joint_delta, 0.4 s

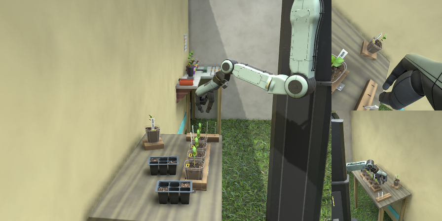R joints 103 -8 112 9 -66 -33, 11 -445 187, -20 -7 -98, 26 -97 1, 0, tips 19 42 149, 21 70 150, 8 53 89, -14 49 79. Torso joints 837. Base. Camera 1457 215 633, -82 -51 -27, -52 85 -3

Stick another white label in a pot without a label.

R559523432537532421501t500500500i500500500m500500500r500500500 B500500500
